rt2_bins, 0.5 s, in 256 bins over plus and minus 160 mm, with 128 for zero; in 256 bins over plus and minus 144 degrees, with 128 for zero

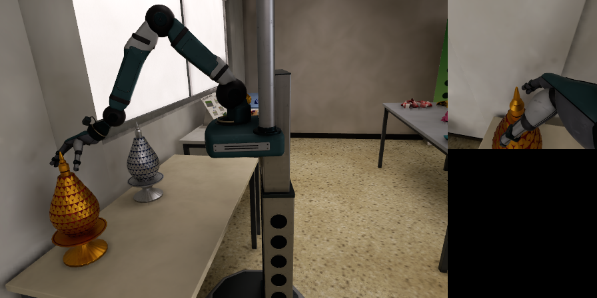R 630 208 357, 27 58 -77, 92 -39 3, 96, tips 15 -12 123, 24 106 124, 6 106 125. Base. Camera -9 1052 677, 10 -94 -31, -99 -8 -6

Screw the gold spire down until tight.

0 129 131 133 106 144 149 108 128 145 129 128 111 128 128 111 128 128 128 128
